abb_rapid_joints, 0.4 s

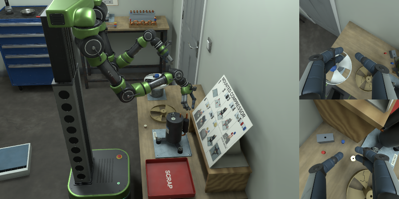R joints -23 21 80 -19 -65 155, 647 -99 942, 17 -54 -82, -79 -57 21, 28, tips 0 -23 145, 12 22 147, -12 22 147. L joints -4 4 134 20 -91 118, 543 192 1119, 47 24 -85, 46 -89 0, 29, tips 0 23 146, 12 -22 146, -12 -22 147. Torso joints 711. Base. Camera 284 -1480 2017, 6 81 -59, 100 -7 1
T_ROB_R: MoveAbsJ [-23.2,20.7,79.8,-19.1,-64.9,154.5], vmax, fine, tool0;
T_ROB_R: g_MoveTo 28.4;
T_ROB_R: Set_thumb [0.0,-23.3,145.4];
T_ROB_R: Set_index [11.5,22.4,146.7];
T_ROB_R: Set_middle [-11.5,22.0,146.7];
T_ROB_L: MoveAbsJ [-3.8,4.0,133.6,19.8,-91.1,118.4], vmax, fine, tool0;
T_ROB_L: g_MoveTo 28.6;
T_ROB_L: Set_thumb [0.0,23.3,145.6];
T_ROB_L: Set_index [11.5,-22.4,146.4];
T_ROB_L: Set_middle [-11.5,-22.4,146.6];
Set_torso [711.0];
Set_base [0.0,0.0,0.0];

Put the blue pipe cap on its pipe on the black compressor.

T_ROB_R: MoveAbsJ [-23.3,26.2,55.9,-30.1,-49.0,159.9], vmax, fine, tool0;
T_ROB_R: g_MoveTo 27.7;
T_ROB_R: Set_thumb [0.0,-22.6,145.5];
T_ROB_R: Set_index [11.5,21.6,146.3];
T_ROB_R: Set_middle [-11.5,21.9,146.0];
T_ROB_L: MoveAbsJ [-3.8,4.0,133.7,19.8,-91.1,118.4], vmax, fine, tool0;
T_ROB_L: g_MoveTo 29.0;
T_ROB_L: Set_thumb [0.0,23.6,145.7];
T_ROB_L: Set_index [11.5,-23.0,146.5];
T_ROB_L: Set_middle [-11.5,-22.1,146.7];
Set_base [-0.1,0.0,0.0];
